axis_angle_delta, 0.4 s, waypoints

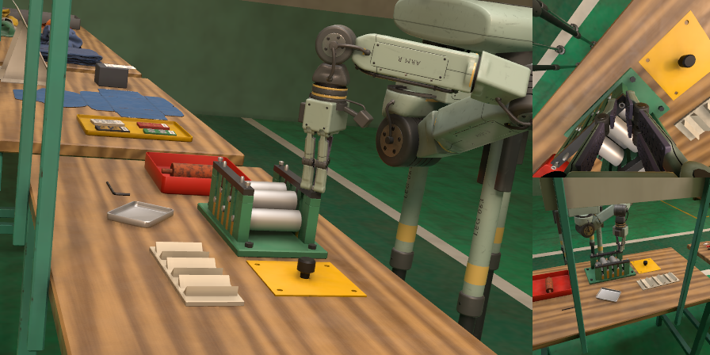R 509 156 132, 0 0 -100, 76 65 0, 14. Base. Camera 1220 1562 474, -39 -90 -22, -92 37 13

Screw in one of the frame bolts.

position: 0.0 0.1 0.0; rotation: 0.01 0.00 -1.00 53.8; gripper: 0.7
base: 0.0 0.0 0.0
